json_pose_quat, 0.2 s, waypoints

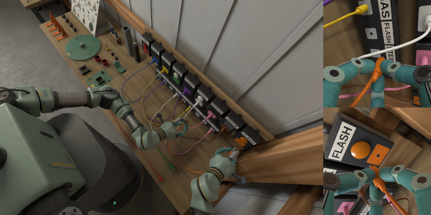R 608 -414 203, 91 -1 -42, -42 0 -91, 8, tips 0 -12 144, 11 6 144, -10 5 144. L 570 -175 106, 91 -15 -39, 42 33 85, 8, tips 0 13 145, 10 -5 145, -10 -5 145. Base. Camera 298 -285 894, 28 30 -91, 76 -65 2
{"right": {"position": [0.608, -0.414, 0.203], "rotation": [0.380, -0.592, 0.598, -0.384], "gripper": 0.008, "thumb": [0.000, -0.012, 0.144], "index": [0.011, 0.006, 0.144], "middle": [-0.010, 0.005, 0.144]}, "left": {"position": [0.570, -0.175, 0.106], "rotation": [0.486, 0.514, 0.655, 0.264], "gripper": 0.008, "thumb": [0.000, 0.013, 0.145], "index": [0.010, -0.005, 0.145], "middle": [-0.010, -0.005, 0.145]}, "base": [0.000, 0.000, 0.000]}

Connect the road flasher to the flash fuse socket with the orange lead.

{"right": {"position": [0.619, -0.414, 0.183], "rotation": [0.363, -0.594, 0.613, -0.374], "gripper": 0.024, "thumb": [0.000, 0.012, 0.127], "index": [-0.021, -0.011, 0.117], "middle": [0.022, -0.011, 0.116]}, "left": {"position": [0.596, -0.175, 0.064], "rotation": [0.503, 0.503, 0.658, 0.246], "gripper": 0.016, "thumb": [0.000, -0.009, 0.131], "index": [-0.018, 0.010, 0.123], "middle": [0.017, 0.010, 0.123]}, "base": [0.000, 0.000, -0.001]}
